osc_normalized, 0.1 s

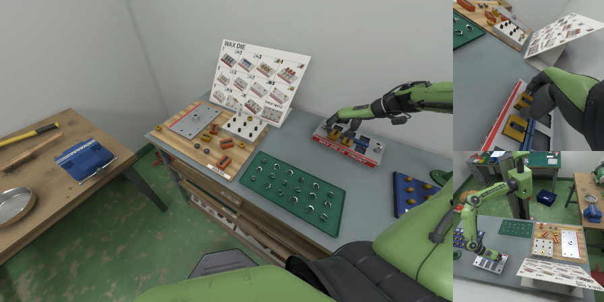R 504 -525 55, 1 0 -100, 77 64 0, 29, tips 16 25 125, 24 69 125, 6 69 125, -10 43 56. Base. Camera 127 -12 483, 63 -10 -77, -15 -99 0

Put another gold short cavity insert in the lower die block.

[-0.002, -0.001, -0.009, -0.005, 0.001, -0.003, 0.71, 0.000, 0.000, 0.000, 0.000, 0.000, 0.000, 0.000, 0.000, 0.000, 0.000, 0.000, 0.000, 0.000, 0.000, 0.000]
